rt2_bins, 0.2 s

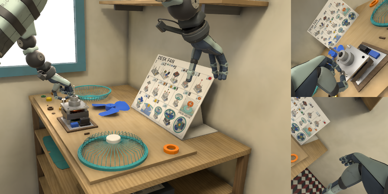R 620 -261 312, 0 0 -100, 100 0 0, 81, tips 13 -10 103, 18 89 104, 3 90 105, -11 90 102. L 408 333 102, 0 0 -100, -100 0 0, 6, tips 15 -25 91, 16 -50 92, 5 -38 54, -8 -36 48. Base. Camera 122 -782 469, 50 81 -30, 86 -52 4

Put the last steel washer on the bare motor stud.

0 128 128 128 128 128 128 0 128 128 128 128 128 128 128 128 128 128 128 128 127 128 127 128 128 128 255 128 128 128 128 128 128 128 128 128 128 128 128 128 128 128
